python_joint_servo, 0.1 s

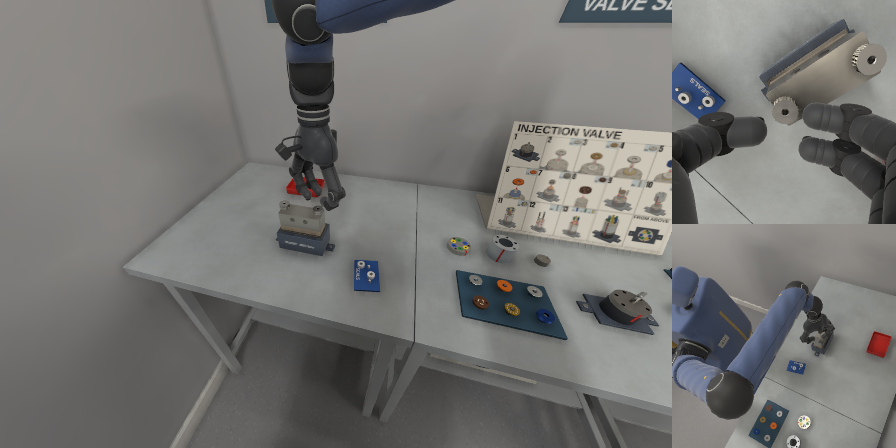R joints 130 15 -106 114 -69 33 148, 606 68 153, 0 0 -100, 75 66 0, 26, tips 0 -25 158, 15 23 160, -15 23 160. Torso joints 502. Base. Head 3 40. Camera 140 2 478, 76 4 -65, 5 -100 0
arm.servo_j([2.268, 0.267, -1.856, 1.984, -1.212, 0.573, 2.578])
arm.gripper.move(0.026)
arm.move_thumb(0.000, -0.025, 0.158)
arm.move_index(0.015, 0.023, 0.160)
arm.move_middle(-0.015, 0.023, 0.160)
torso.move(0.502)
base.move(0.000, 0.000, 0.000)
head.move(0.053, 0.701)

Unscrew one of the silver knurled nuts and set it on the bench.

arm.servo_j([2.232, 0.265, -1.847, 2.007, -1.213, 0.525, 2.837])
arm.gripper.move(0.017)
arm.move_thumb(0.000, -0.018, 0.155)
arm.move_index(0.015, 0.016, 0.158)
arm.move_middle(-0.015, 0.016, 0.158)
torso.move(0.504)
head.move(0.055, 0.701)
